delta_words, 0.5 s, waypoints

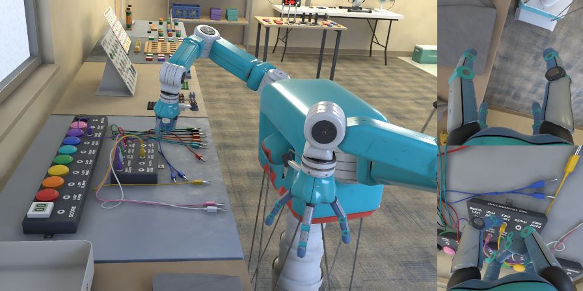R -149 586 1374, -13 98 12, -47 4 -88, 26, tips 0 -24 123, -12 0 96, 0 15 123, 18 0 76. L 199 481 705, 0 100 0, 31 0 95, 126, tips 0 73 123, 73 0 123, 0 -73 123, -73 0 123. Base. Camera 1506, 3 41 91, 100 -6 0

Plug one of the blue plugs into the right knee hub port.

R right 18 down 32 away 17 tipnear 19 cw 20 tipright 21 close 1t500500500i494500488m500499499r500500504 L right 0 B500500500
